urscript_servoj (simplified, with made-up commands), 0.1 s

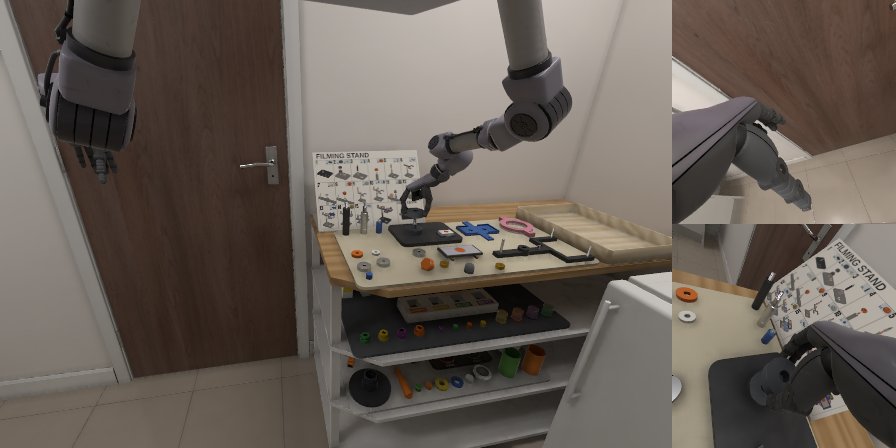R joints -9 33 81 63 -45 -50, 378 -442 104, 0 0 -100, 87 50 0, 50, tips 15 14 124, 23 78 125, 5 79 125, -12 43 56, -28 40 51. L joints 21 21 79 22 -64 -4, 592 425 272, 0 0 -100, -100 0 0, 96, tips 15 12 123, 26 -105 124, 5 -106 125, -16 -106 122, -40 -102 103. Torso joints 788. Base. Camera -395 246 471, 83 -41 -38, -44 -90 1
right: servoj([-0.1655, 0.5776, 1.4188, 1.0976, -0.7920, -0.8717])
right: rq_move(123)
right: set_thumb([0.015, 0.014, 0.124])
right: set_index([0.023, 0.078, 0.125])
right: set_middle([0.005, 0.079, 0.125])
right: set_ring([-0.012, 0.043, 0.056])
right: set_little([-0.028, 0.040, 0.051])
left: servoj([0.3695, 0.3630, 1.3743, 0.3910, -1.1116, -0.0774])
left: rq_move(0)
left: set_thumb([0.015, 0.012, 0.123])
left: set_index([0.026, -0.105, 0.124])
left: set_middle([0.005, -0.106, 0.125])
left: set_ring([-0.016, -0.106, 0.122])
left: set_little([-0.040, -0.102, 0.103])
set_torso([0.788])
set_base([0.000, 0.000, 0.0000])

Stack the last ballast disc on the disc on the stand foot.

right: servoj([-0.1612, 0.5738, 1.4095, 1.0991, -0.7905, -0.8801])
right: rq_move(162)
right: set_thumb([0.017, 0.043, 0.118])
right: set_index([0.022, 0.064, 0.123])
right: set_middle([0.005, 0.063, 0.121])
right: set_little([-0.027, 0.039, 0.051])
